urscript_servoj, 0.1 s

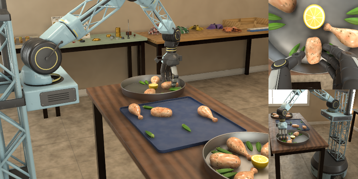R joints -10 55 16 78 -17 50 -50, 812 272 42, 0 0 -100, 15 99 0, 53, tips 0 -39 176, 30 38 178, 0 38 178, -30 35 178. Torso joints 533. Base. Camera -92 -1344 604, 36 88 -31, 92 -39 -3
servoj([-0.1780, 0.9568, 0.2816, 1.3646, -0.3041, 0.8650, -0.8721])
rq_move(166)
set_thumb([0.000, -0.039, 0.176])
set_index([0.030, 0.038, 0.178])
set_middle([0.000, 0.038, 0.178])
set_ring([-0.030, 0.035, 0.178])
set_torso([0.533])
set_base([0.000, 0.000, 0.0000])

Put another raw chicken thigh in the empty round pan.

servoj([-0.1763, 0.9546, 0.2822, 1.3671, -0.3037, 0.8644, -0.8733])
rq_move(162)
set_thumb([0.000, -0.041, 0.176])
set_index([0.030, 0.039, 0.178])
set_middle([0.000, 0.039, 0.178])
set_ring([-0.030, 0.036, 0.178])
set_base([0.000, 0.000, 0.0001])
